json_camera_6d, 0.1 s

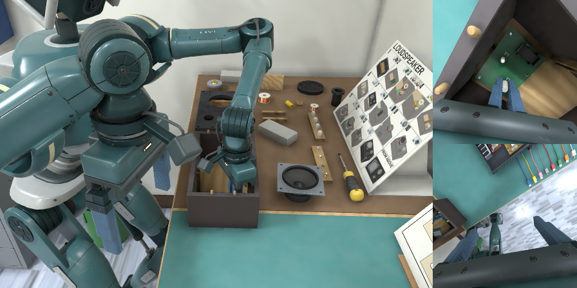R -100 85 486, 0 82 57, -38 53 -76, 110. L 44 127 907, 0 82 57, -39 -52 76, 11. Base. Camera 656, 0 -82 -57
{"right": {"position": [-0.100, 0.085, 0.486], "rotation": [0.926, 0.217, -0.309, -0.377, 0.531, -0.759], "gripper": 0.110}, "left": {"position": [0.044, 0.127, 0.907], "rotation": [-0.921, 0.223, -0.321, -0.390, -0.524, 0.757], "gripper": 0.011}, "base": [0.000, 0.000, 0.000]}

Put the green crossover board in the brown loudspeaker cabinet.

{"right": {"position": [-0.100, 0.085, 0.486], "rotation": [0.926, 0.217, -0.309, -0.377, 0.531, -0.759], "gripper": 0.110}, "left": {"position": [0.044, 0.127, 0.906], "rotation": [-0.920, 0.222, -0.322, -0.391, -0.523, 0.757], "gripper": 0.025}, "base": [0.000, 0.000, 0.000]}
